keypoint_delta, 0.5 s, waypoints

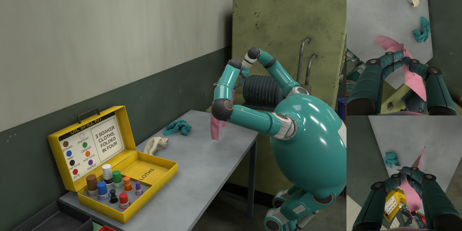R 341 473 1643, -49 86 14, 70 49 -52, 0, tips 0 -4 146, 12 3 147, -12 4 146. L 215 481 1432, -30 86 42, -41 -51 75, 0, tips 0 5 141, 12 -10 145, -12 -10 145. Base. Camera 1643, -2 37 93, 100 6 0

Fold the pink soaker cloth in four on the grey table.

R509515504536521495538515495t500532477i500473483m500476485 L512533513521518478521513475t500478487i500520489m500522489 B500500500
